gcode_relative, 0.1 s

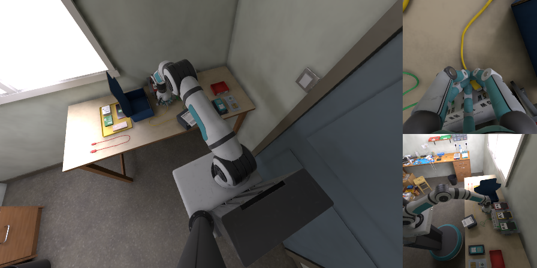R 743 90 877, 9 -1 -100, 99 -9 9, 18, tips 0 -12 145, 9 -2 145, 14 13 146, -15 13 145, -8 -1 145. Base. Camera 1 159 1692, 41 -21 -89, -44 -90 0

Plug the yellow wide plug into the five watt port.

G91 G1 X1.0 Y-0.1 Z0.1 A0.0 B-0.4 C0.0 S2.5
